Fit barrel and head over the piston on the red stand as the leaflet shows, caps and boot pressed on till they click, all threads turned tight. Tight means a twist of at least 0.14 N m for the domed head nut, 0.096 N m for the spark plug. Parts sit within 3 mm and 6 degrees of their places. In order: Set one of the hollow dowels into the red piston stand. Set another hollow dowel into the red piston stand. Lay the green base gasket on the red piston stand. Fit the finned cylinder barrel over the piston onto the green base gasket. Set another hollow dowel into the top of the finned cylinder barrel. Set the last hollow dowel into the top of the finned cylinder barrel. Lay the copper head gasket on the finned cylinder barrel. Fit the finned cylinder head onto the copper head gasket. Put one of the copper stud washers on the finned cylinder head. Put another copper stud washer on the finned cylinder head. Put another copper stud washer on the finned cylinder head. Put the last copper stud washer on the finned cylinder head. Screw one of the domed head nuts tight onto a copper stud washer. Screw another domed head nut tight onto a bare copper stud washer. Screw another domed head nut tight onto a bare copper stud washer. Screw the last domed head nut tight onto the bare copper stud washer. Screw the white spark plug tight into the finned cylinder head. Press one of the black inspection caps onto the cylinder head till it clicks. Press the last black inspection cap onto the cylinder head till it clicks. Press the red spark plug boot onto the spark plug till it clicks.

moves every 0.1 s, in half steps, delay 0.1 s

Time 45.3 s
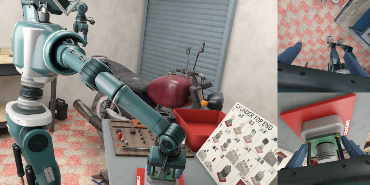C516 R535633474503587550400501504089e471553474 L417560704500600500556500417110e342511698

R499504498490500500500
R499504498492500499500
hold
R500502500498500501500
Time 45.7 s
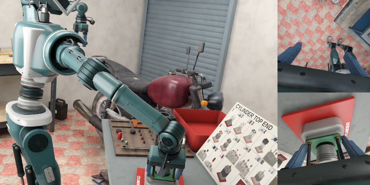C516 R535634474503589545400501504089e470552473 L417560704500600500556500417110e342511698

hold
R500500500
R500498500500500500510
hold
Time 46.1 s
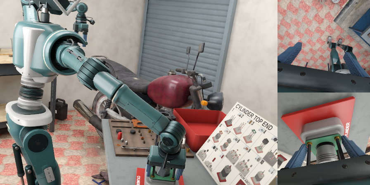C516 R535634474502589545400500504091e470552473 L417560704500600500556500417110e342511698

R500500500
hold
R500498500
R500484500
R500466500
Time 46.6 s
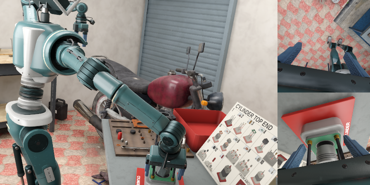C516 R535633474502589545400500504099e469552473 L417560704499600500556500417110e342511698

R500438500
R500414503
R499402506
R500402513496500501500e473492490
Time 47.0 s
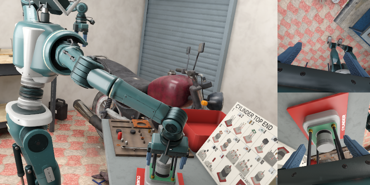C516 R535618474503590544400501504099e463550470 L417560704500600500556500417110e342511698

R500418520477500502500e476492491
R502440523455500503500
R503454528448500504500
R503466528452500503500
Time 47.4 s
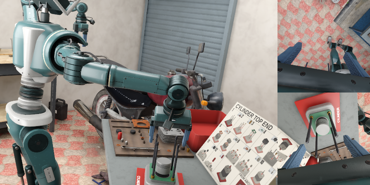C516 R535602478501597523400500504099e459547469 L417560704500600500556500417110e342510698

R503478520467500502500
R501486512480500503500
R499494506491500502500
R500498503497500500500
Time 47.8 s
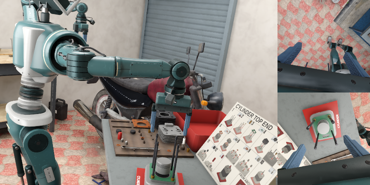C516 R535597482500600500400500504099e461545469 L417560704499600500556500417110e342511698

hold
hold
R501502519500498500511
R505504544
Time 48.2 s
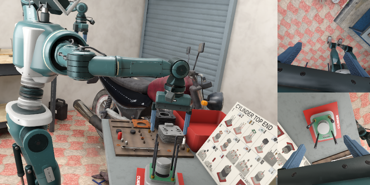C516 R535597482500600500400500505101e461545469 L417560704500600500556500417110e342511698

R509506576500496500500
R511508602
R513508615501496502500
R513510618501494502500
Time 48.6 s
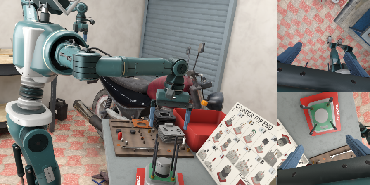C516 R537598501500600499400500502110e469546473 L417560704500600500556500417110e342511698

R511512616500494500500
R511512616502496499500
R513514618502496499500
R513516618500494500500
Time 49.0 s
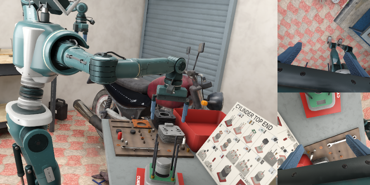C516 R539601526500600500400500498110e482550481 L417560704500600500556500417110e342511698

R513516615500494500500
R513518615500496500500e565512564
R511520616500496500500e561510572
R513518615502496499500
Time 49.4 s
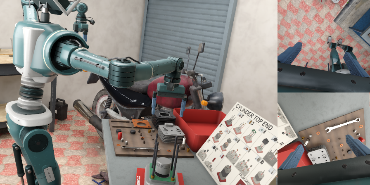C516 R542605552500600499400500494110e496553496 L417560704499600500556500417110e342511698

R513524615502494499500
R512526613500494500500
R512526613500496500500
R513526615502496499500
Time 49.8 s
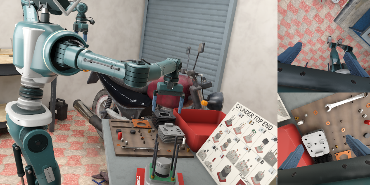C516 R544610578500600499400499490110e507557516 L417560704500600500556500417110e342511698

R512528613502494499500
R512530610
R512532613500496500500
R513532612500494500500
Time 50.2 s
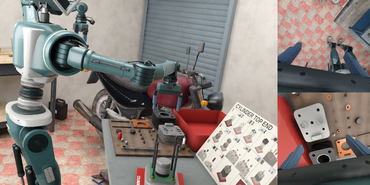C516 R546616599500600500401500488110e510560533 L417560704499600500556500417110e342511698

R512532603502494499500
R509530593502496499500
R508526564
R506520538500498497500
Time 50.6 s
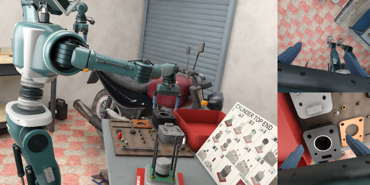C516 R548624624499600500401499484110e508563563 L417560704499600500556500417110e342511698

R505510514
hold
hold
R500500500
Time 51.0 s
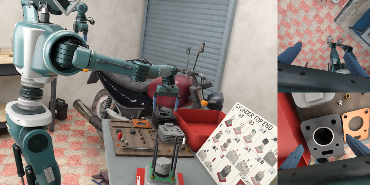C516 R549625627500600500401500483110e507563565 L417560704499600500556500417110e342511698

R500502500
R499510498
R499520498
R500534500
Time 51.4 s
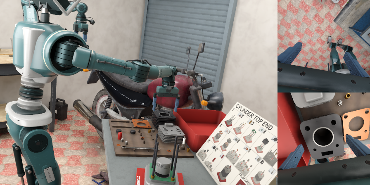C516 R549627627500600500401500483110e507564565 L417560704500600500556500417110e342511698

R500540500
R500534500
R500522500
R500510500
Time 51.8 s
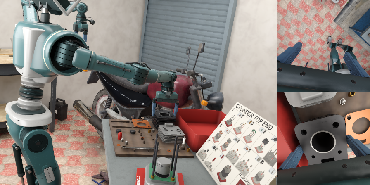C516 R549634627500600500401500483110e506567566 L417560704500600500556500417110e342511698

hold
hold
hold
R500500500500500500478
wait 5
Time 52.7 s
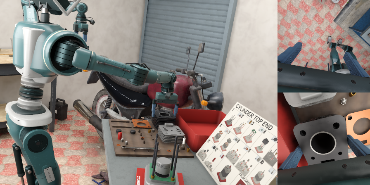C516 R549635627500600500401500483102e506568566 L417560704500600500556500417110e342511698

hold
hold
R500490500
R499472498
R499442488
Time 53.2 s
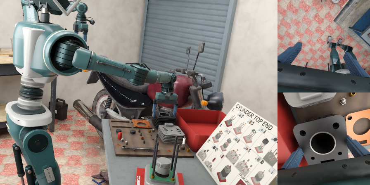C516 R548635627500600500401500483102e506567565 L417560704499600500556500417110e342511698

R498410477
R495392459503502500500
R492406439
R494430425502504499500
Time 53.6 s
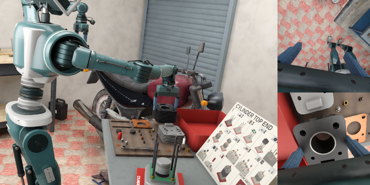C516 R548622621500600499401499484102e509562557 L417560704499600500556500417110e342511698

R491450417500504500500
R490456413500504500500
R488458410500504500500
R489458411502504499500
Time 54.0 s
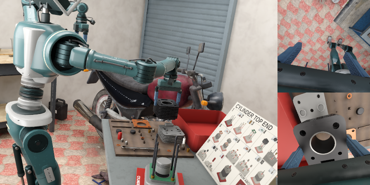C516 R546611601500600499401500487102e511557532 L417560704499600500556500417110e342511698

R489460411502504499500
R491462410500504500500
R489462411500504500500
R489462411502504499500
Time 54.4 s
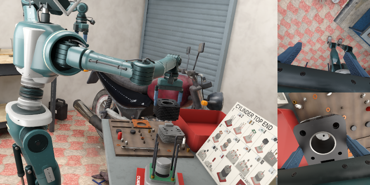C516 R545606584500600499401500489102e508556518 L417560704499600500556500417110e342511698

R489462411502504499500
R489464408500504500500
R489464411500504500500
R489464411500504500500
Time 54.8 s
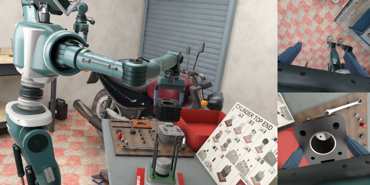C516 R543600561500600500400500492102e498553498 L417560704499600500556500417110e342511698

R488462410500504500500
R489462411500504500500
R489464411500504500500
R489466411500504500500
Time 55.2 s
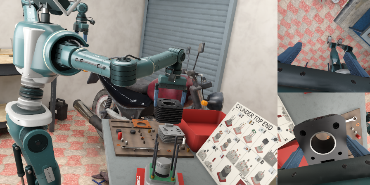C516 R541594541500600500400500495102e488550486 L417560704499600500556500417110e342511698

R489464411500504500500
R489464411500506500500
R489466411
R489468411500504500500
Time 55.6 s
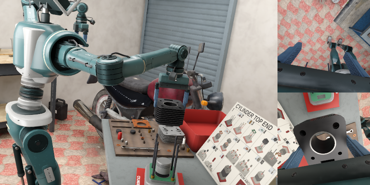C516 R539588521500600500400500498102e478549478 L417560704499600500556500417110e342511698

R488472410500504500500
R488476410500504500500
R487480408499506498500
R488486410
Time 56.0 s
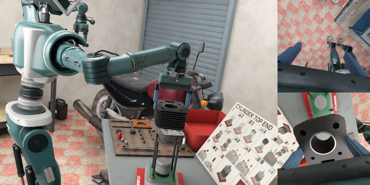C516 R538585504499600500400499501102e471547474 L417560704499600500556500417110e342511698

R487490412500504500500e469502485
R489496428500504500500e477506489
R494500455
R496500481
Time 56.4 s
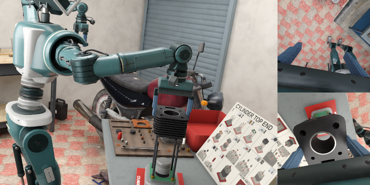C516 R536586483500600500400500504102e463547470 L417560703499600500556500417110e342510698

R498494497
hold
hold
hold
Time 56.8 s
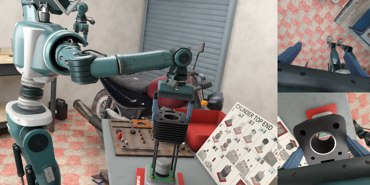C516 R536587482500600500400500504102e462547470 L417560703499600500556500417110e342511698

hold
hold
R495486504
R494484505
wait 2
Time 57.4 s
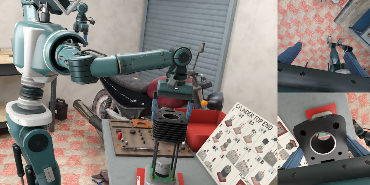C516 R535587482500600499400500504102e462547470 L417560703499600500556500417110e342510698

hold
R498494501
R497500502
R497502502
